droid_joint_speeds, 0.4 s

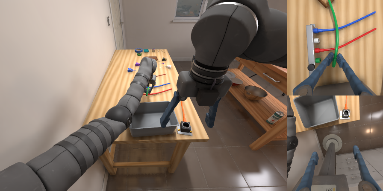R joints 106 33 -73 127 -108 127 -133, 327 -94 323, 0 0 -100, 12 -99 0, 124. L joints 62 -17 -2 44 134 109 -27, 756 57 82, 30 2 -95, -9 -99 -5, 12. Camera 104 10 614, 75 9 -66, 12 -99 0

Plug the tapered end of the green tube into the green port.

[0.00, 0.00, 0.00, 0.00, 0.00, 0.00, 0.00, 0.00, -0.05, 0.12, -0.13, 0.14, 0.25, 0.14, -1.22, 1.00]
